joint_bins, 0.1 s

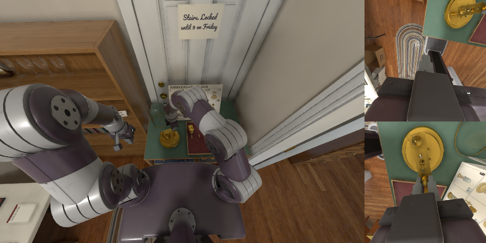R joints -32 44 30 73 -1 32 -76, 447 33 150, 0 0 -100, 94 33 0, 17. L joints 18 -11 28 131 2 31 -19, 280 240 325, 1 0 -100, 0 -100 0, 0. Torso joints 918. Base. Camera 20 -23 902, 54 -1 -84, -3 -100 -1

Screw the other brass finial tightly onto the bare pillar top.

128 129 128 127 128 127 128 22 128 128 128 128 128 128 128 0 128 128 128 128
